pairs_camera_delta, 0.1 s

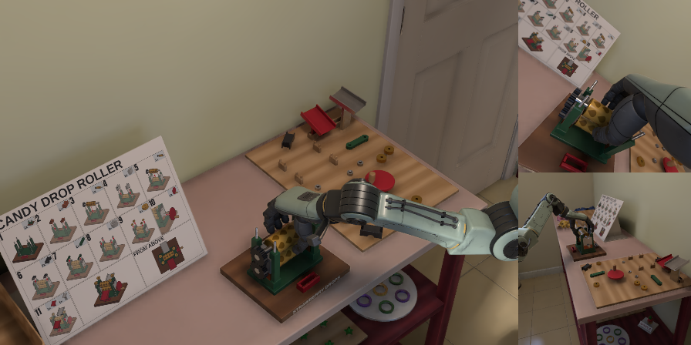R 58 140 1725, -16 65 74, -67 -62 40, 52, tips 19 21 148, 28 93 150, 5 92 150, -16 92 146. Base. Camera 1358, 0 -75 -66

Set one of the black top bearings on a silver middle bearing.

position x=+1 y=-4 z=-4 rotation rx=+0.0 ry=+0.0 rz=+0.0 grip=-1 thumb thumb_x=+0 thumb_y=+0 thumb_z=+0 index index_x=-1 index_y=-2 index_z=+1 middle middle_x=+0 middle_y=+0 middle_z=+0 ring ring_x=+0 ring_y=+0 ring_z=+0 | base forward=+0 left=+0 turn_left=+0.0
